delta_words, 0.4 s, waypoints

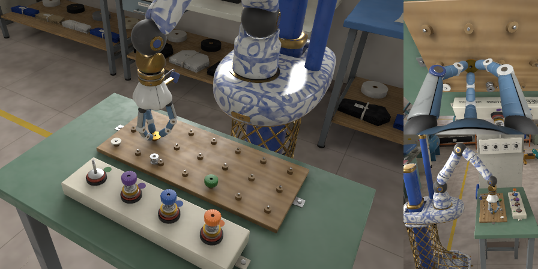R -106 580 751, -1 100 1, 46 1 -89, 18, tips 0 -15 146, 16 9 146, -16 9 146. Base. Camera 1498, 1 62 79, 100 -2 0

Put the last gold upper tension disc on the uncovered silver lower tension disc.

R left 9 up 41 near 14 close 15t500513494i485491492m516492491 B500500500
